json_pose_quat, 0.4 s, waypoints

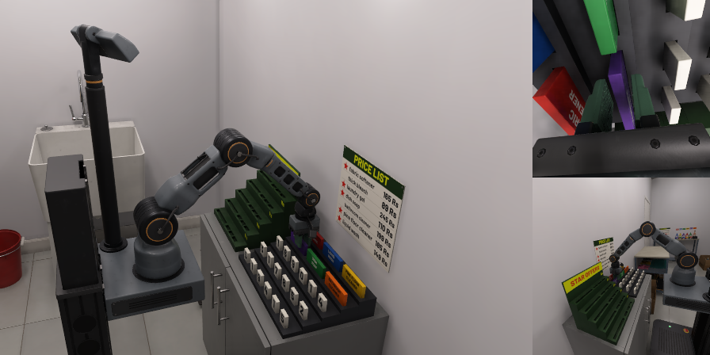R 570 25 96, 0 1 -100, -100 1 0, 25. Base. Camera -90 -1188 978, 35 84 -42, 93 -37 4
{"arm": {"position": [0.570, 0.025, 0.096], "rotation": [0.003, -0.702, 0.712, 0.002], "gripper": 0.025}, "base": [0.000, 0.000, 0.000]}

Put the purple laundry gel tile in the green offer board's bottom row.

{"arm": {"position": [0.571, 0.025, 0.097], "gripper": 0.000}}
